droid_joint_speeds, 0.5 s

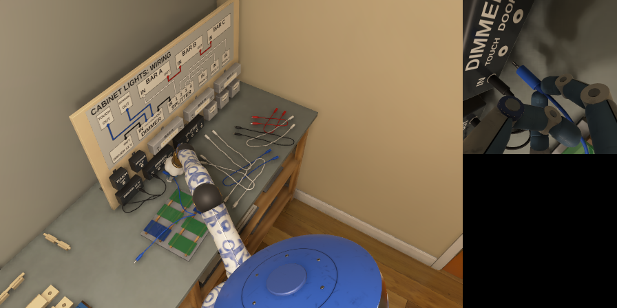R joints 22 48 -15 69 38 45 127, 678 -294 49, 48 1 -88, -88 1 -48, 16, tips 0 28 102, 9 5 145, -9 5 144. Torso joints 479. Base. Camera -122 394 1360, 36 -54 -76, -83 -55 0

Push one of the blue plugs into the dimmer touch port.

[0.06, -0.02, 0.09, 0.07, 0.09, -0.14, -0.15, 1.00, 0.000, 0.000, 0.000, 0.000, 0.000, 0.000, 0.000, 0.000, 0.000, 0.000, 0.000, 0.000, 0.000]
